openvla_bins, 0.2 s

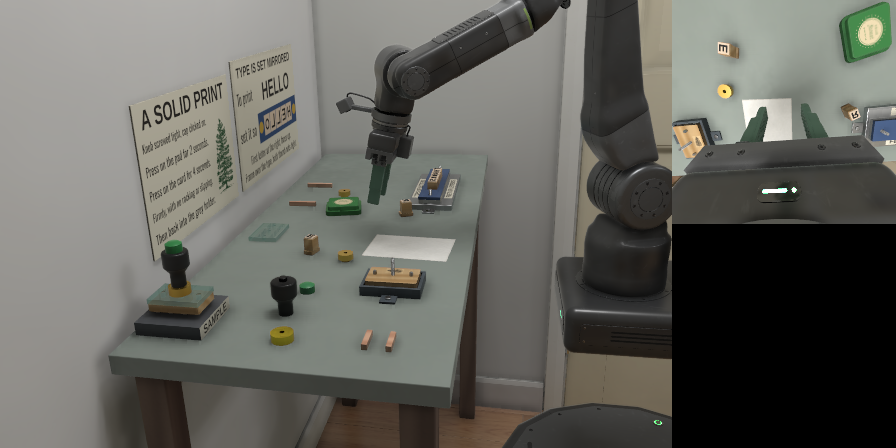R 76 -57 1205, -14 92 38, 27 -33 90, 48. Base. Camera 441, -6 -94 -33

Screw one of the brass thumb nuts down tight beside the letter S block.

105 143 95 132 77 93 111 128 128 128
